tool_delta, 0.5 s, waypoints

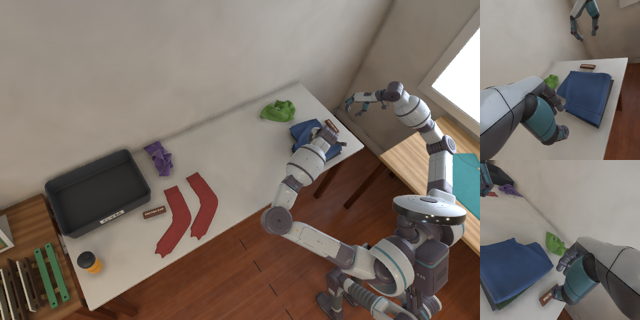R 778 1281 1207, -7 100 0, -85 -6 52, 35, tips 21 30 153, 30 86 154, 6 86 154. L 500 1278 934, -3 100 -3, -6 -4 -100, 36, tips 21 -30 153, 29 -86 155, 6 -86 154. Base. Camera 1546, 7 84 54, 100 -8 0

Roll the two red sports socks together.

R511479484506494520501t500500500i500500500m500500500 L458532487504503485501t500500500i500500500m500500500 B500502500
